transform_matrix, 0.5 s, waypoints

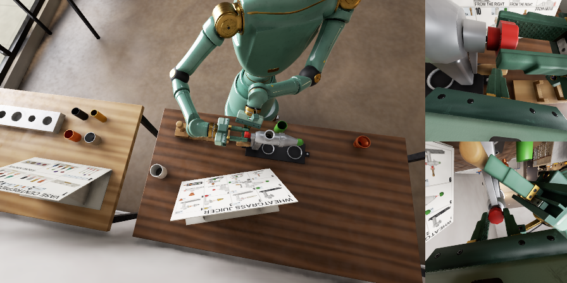R 512 -250 160, 35 94 0, -94 35 -7, 30. L 503 -248 79, 66 -38 -65, -50 -87 0, 0. Base. Camera 755 -393 949, -29 0 -96, 19 98 -5
right matrix: 0.065 -0.935 0.348 0.512 -0.029 0.346 0.938 -0.250 -0.997 -0.071 -0.004 0.160; gripper: 0.030
left matrix: 0.561 -0.501 0.659 0.503 -0.322 -0.866 -0.384 -0.248 0.763 0.003 -0.646 0.079; gripper: 0.000
base: 0.000 0.000 0.000

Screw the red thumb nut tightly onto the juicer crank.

right matrix: -0.799 -0.494 0.342 0.512 0.284 0.192 0.939 -0.250 -0.530 0.848 -0.014 0.160; gripper: 0.000
